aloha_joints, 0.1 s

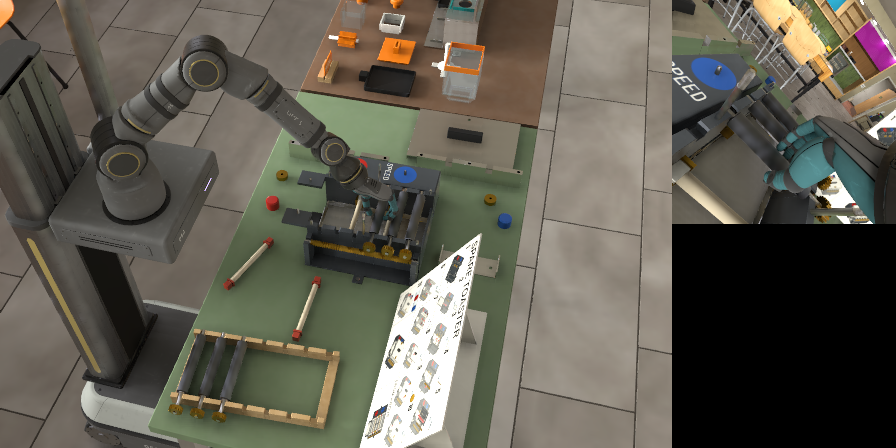R joints -34 44 -19 98 -24 6 47, 571 149 99, 1 -2 -100, 100 0 1, 28, tips 12 18 105, 17 60 105, 4 57 104. Torso joints 589. Base. Camera 823 -992 1458, -19 61 -77, 96 26 -3
[-0.600, 0.768, -0.332, 1.702, -0.417, 0.105, 0.820, 0.34, 0.012, 0.018, 0.105, 0.017, 0.060, 0.105, 0.004, 0.057, 0.104, 0.589, 0.000, 0.000, 0.000]

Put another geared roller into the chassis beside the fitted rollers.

[-0.551, 0.726, -0.280, 1.696, -0.420, 0.151, 0.785, 0.45, 0.013, 0.017, 0.105, 0.017, 0.062, 0.106, 0.004, 0.071, 0.106, 0.589, 0.000, 0.000, 0.000]
